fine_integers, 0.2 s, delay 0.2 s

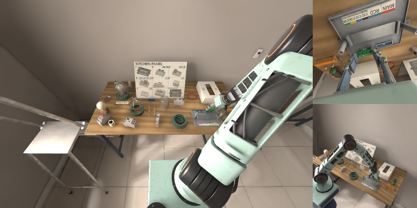R 474 -290 55, 34 -1 -94, 1 100 0, 54. Base. Head 0 50. Camera -3 135 685, 64 0 -77, 0 -100 0
47418,-28992,5533,104,27944,-64,5436,0,0,0,-8,8780

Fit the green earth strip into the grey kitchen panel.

47485,-28921,3423,107,27925,-73,4505,-2,-24,0,-3,8778
